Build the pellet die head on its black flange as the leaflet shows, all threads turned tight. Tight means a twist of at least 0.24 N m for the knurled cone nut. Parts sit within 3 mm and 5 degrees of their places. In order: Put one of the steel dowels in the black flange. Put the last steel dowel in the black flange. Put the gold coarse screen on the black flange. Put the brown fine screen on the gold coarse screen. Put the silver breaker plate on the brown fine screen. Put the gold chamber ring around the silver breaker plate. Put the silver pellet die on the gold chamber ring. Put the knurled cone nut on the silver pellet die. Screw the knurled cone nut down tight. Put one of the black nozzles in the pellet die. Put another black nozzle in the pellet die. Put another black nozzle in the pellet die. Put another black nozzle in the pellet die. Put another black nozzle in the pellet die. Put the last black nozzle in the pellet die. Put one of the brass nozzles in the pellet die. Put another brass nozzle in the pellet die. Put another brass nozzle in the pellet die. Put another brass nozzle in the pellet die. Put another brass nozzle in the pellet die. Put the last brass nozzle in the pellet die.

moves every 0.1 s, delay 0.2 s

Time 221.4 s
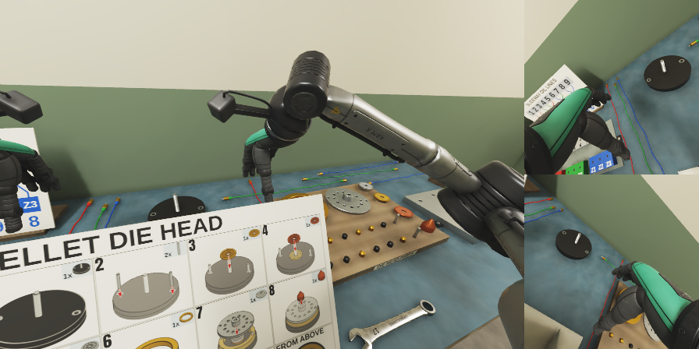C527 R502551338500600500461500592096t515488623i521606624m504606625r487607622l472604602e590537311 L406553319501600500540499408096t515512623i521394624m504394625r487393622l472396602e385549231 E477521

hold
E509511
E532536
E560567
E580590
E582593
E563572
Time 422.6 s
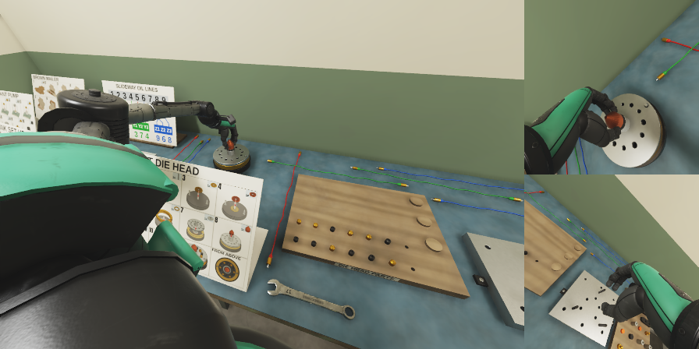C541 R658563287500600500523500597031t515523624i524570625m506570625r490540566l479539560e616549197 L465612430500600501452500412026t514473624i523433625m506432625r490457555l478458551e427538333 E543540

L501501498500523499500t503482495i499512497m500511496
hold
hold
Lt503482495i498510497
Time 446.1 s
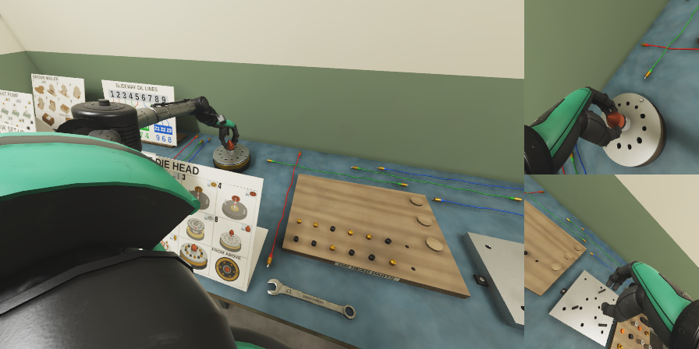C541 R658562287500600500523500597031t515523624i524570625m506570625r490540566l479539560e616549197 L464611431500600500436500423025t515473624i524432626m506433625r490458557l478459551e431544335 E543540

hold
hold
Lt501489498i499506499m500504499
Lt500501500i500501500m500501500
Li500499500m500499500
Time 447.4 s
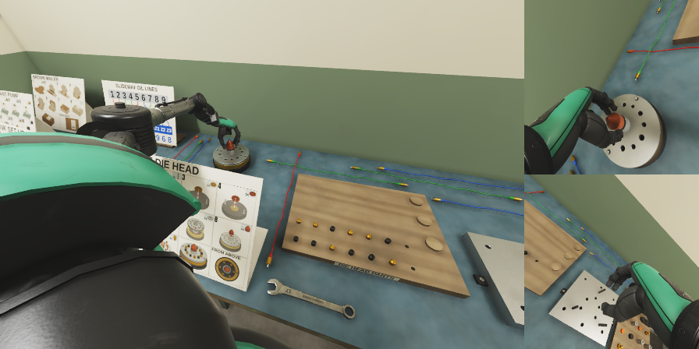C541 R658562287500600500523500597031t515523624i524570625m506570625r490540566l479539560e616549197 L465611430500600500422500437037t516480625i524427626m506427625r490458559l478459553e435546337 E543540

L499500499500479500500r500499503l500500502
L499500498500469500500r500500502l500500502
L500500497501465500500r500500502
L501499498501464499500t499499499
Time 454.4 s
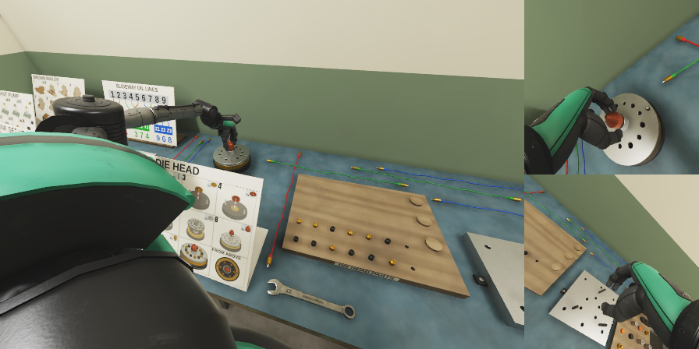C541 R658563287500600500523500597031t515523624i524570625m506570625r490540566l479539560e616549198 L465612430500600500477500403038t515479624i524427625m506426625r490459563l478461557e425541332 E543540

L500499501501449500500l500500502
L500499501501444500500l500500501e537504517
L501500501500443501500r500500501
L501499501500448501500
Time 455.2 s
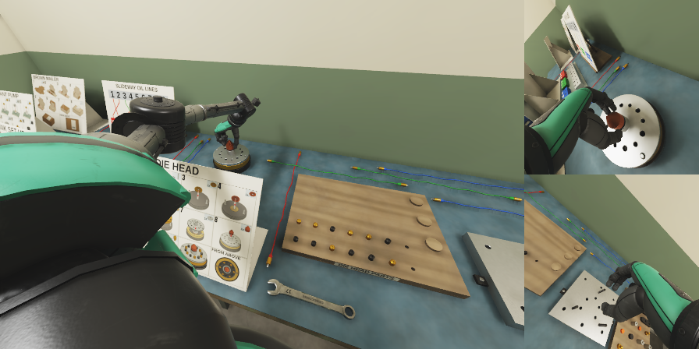C541 R658563287500600500523500597031t515523624i524570625m506570625r490540566l479539560e615549197 L465612430501600501586500450037t515480624i524427625m506427625r490459566l479461560e450544341 E543540

hold
hold
hold
Lt500497500i500503500m500502500
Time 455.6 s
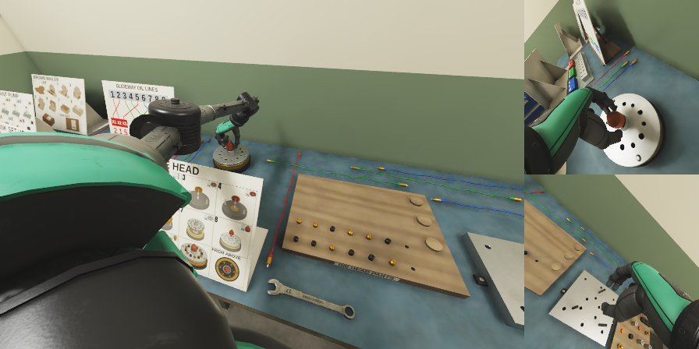C541 R658562287500600500523500597031t515523624i524570625m506570625r490540566l479539560e616549197 L465612430501600500593499464037t515480624i524427625m506427625r490459566l479461560e457546342 E543540

Lt500496500i500505500m500504500
Lt500496500i500505500
Lt500496500i499500500m500504500
Lt500497500i500499499m500504500
Lt500500501m500501500
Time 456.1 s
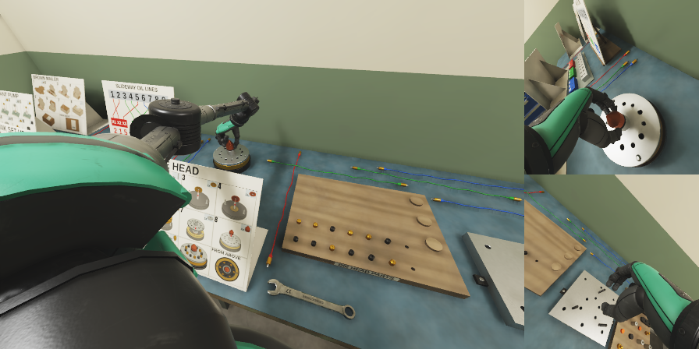C541 R658563287500600500523500597031t515523624i524570625m506570625r490540566l479539560e616549197 L465612430501600500593500464031t515476624i524430626m506430625r490459566l479461560e457546342 E543540

Lt501494499i500506499m500502499r500500499l500500499
Lt501486497i499510499m500506498r500500497l501500497
L500500500500504500500t501490497i499507499m500505498
L500500501500520500500t501489497i499507499m500506498r500500497l501499497
L500499501500536500500t501488496i499508498m500506498r500500497l501499497e450489493
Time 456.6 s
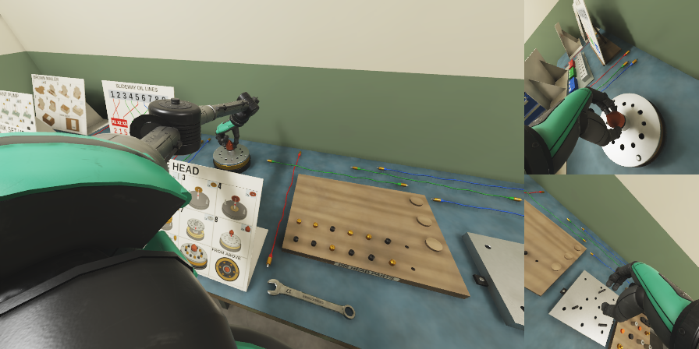C541 R658563287500600500523500597031t515523624i524570625m506570625r490540566l479539560e616549197 L465612430501600500593499464027t515473624i524431625m506431625r490459565l479461558e457546342 E543540

L499499500500547500500t502487496
L499500500500554499500t502484496i499509498m500507498r500500497l500500498
L500499499500556500500t502487497i499507499m500505498l500500498
L501499499499554500500t502485496i499508498m500506498r500499497l500500498
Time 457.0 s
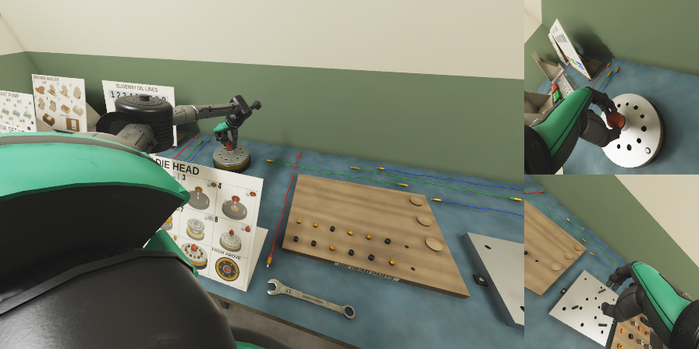C541 R658562287500600500523500597031t515523624i524570625m506570625r490540566l479539560e616549198 L465612430500600500570500429027t515473624i524432625m506432625r490459561l479460555e441543339 E543540

L502500500499550500500t501484496i499510498m500507498l500499498
L502500500499544499500t502482495i499511497m500509497r500499498
L501499500500539499500
L501499500500536500500r499499499l500499499
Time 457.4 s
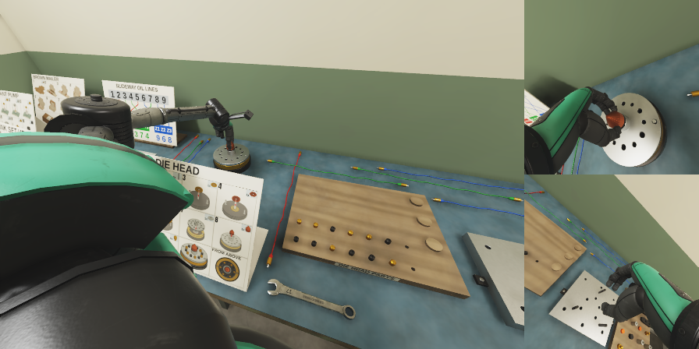C541 R658562287500600500523500597031t515523624i524570625m506570625r490540566l479539560e616549197 L464612430499600500502500400026t515473624i524431625m506432625r490459558l479460552e427541333 E543540

L501499500500536500500r499499499
L501499500499536500500t503483495i498509498m500507498
L501499500499536500500t502487496i499507498m500505498r500499499
L502499499500529500500t502484496i499508498m500506498
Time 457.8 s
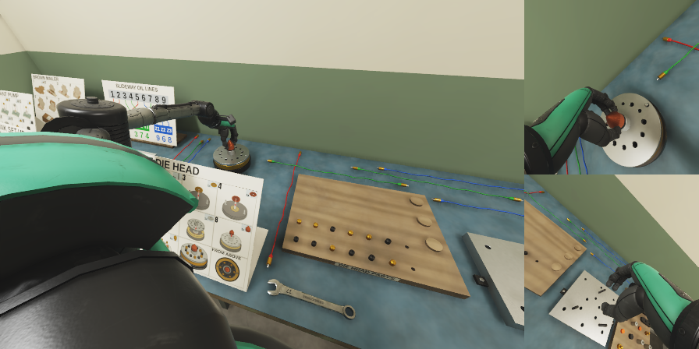C541 R658562287500600500523500597031t515523624i524570625m506570625r490540566l479539560e616549197 L464612430500600500457500410026t514473624i524432625m506432625r490458557l478459551e427542333 E543540

L502499499501516500500t502482495i499509498m500507498
Lt502480494
L501498499500501500500
Li498509497m500507497
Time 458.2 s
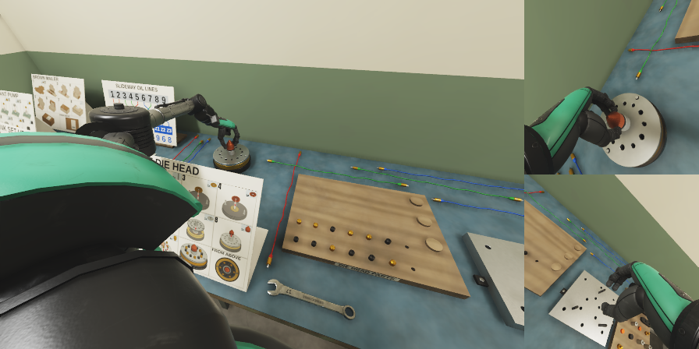C541 R658563287500600500523500597031t515523624i524570625m506570625r490540566l479539560e616549197 L464612430500600500423501436026t515474624i524432625m506433625r490457556l478458551e435546336 E543540

L502499499
Lt501490498i499505499m500504499
Lt500499500i501500500m500500501
Lt500501500i501499500m500499500
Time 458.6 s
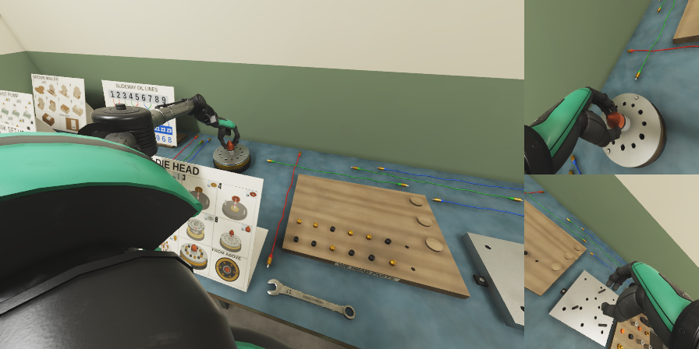C541 R658562287500600500523500597031t515523624i524570625m506570625r490540566l479539560e616549197 L465612431501600501422501437026t514474624i523432625m506433625r490457556l478458551e435546336 E543540

L501499499t500501500i500498500m500498500
Lt501501499i500497500m500497499
Lt501502500i500497501m500497500
Lt501502500i500497500m500497500
Lt500502500
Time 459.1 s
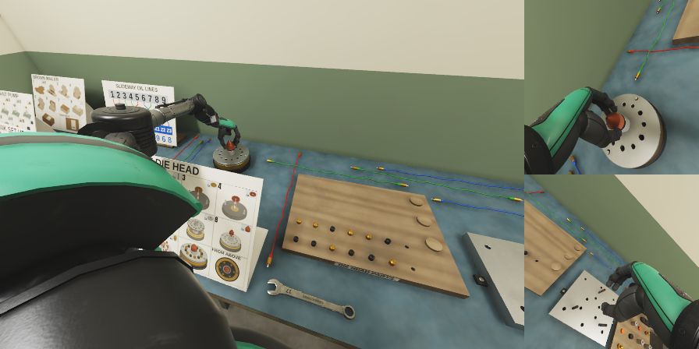C541 R658563287500600500523500597031t515523624i524570625m506570625r490540566l479539560e616549197 L465612430501600501422501438031t514477624i524431625m506431625r490457556l478458551e435546336 E543540

L499500500500492500500r500501504l500501503
L499500499500479500500t500501500e478488492
L499500498500468500500r500502507l501502506
L499500497500465500500
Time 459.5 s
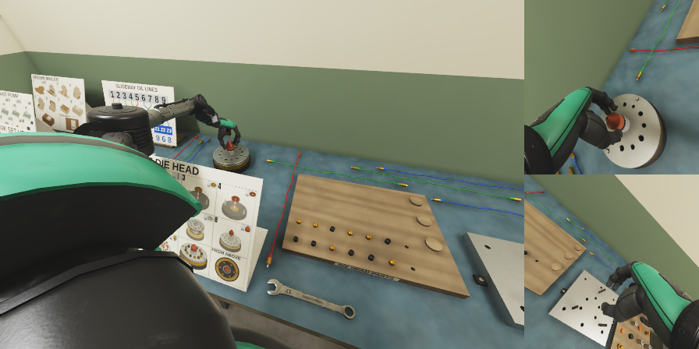C541 R658563287500600500523500597031t515523624i524570625m506570625r490540566l479539560e615549197 L465612430500600500427500432037t514479624i524427625m506427625r490458558l478459552e434546336 E543540

L501499498501465499500r500499503l500500503
L502499499501465499500r500500502l500500502
L501500500500464500500r500500502l500500502
L500500501500460500500m501500500
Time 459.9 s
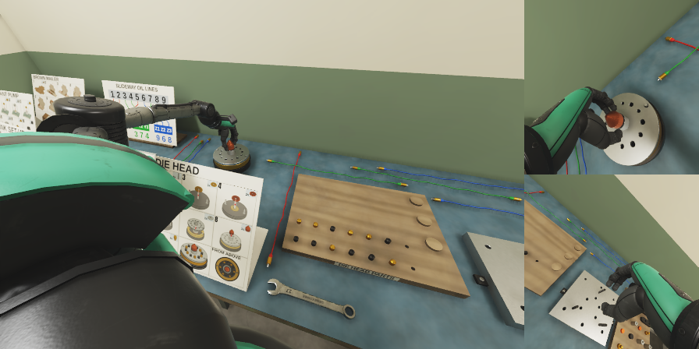C541 R658562287500600500523500597031t515523624i524570625m506570625r490540566l479539560e616549198 L464611430500600500461500408037t514480624i524427625m506427625r490459563l479461557e425541332 E543540

L500500501501454500500r500501501
L500499501501449500500e526500513
L501499501501444500500
L501499502501444500500
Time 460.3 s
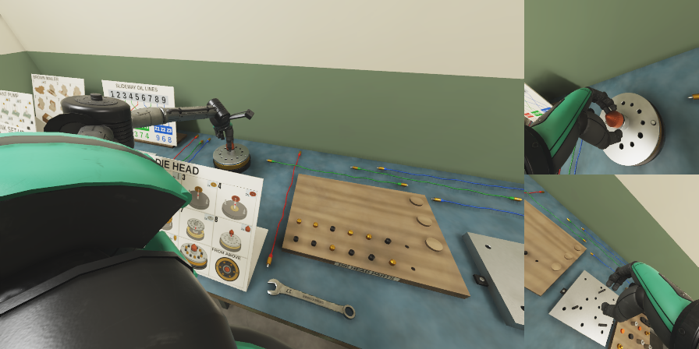C541 R658562287500600500523500597031t515523624i524570625m506570625r490540566l479539560e616549197 L465612430501600500524500403038t514480624i524427625m507426625r490459565l478461559e427541333 E543540

L501501501500448501500
L500500500499453501500
L501500499499467500500
L501500498500484500500
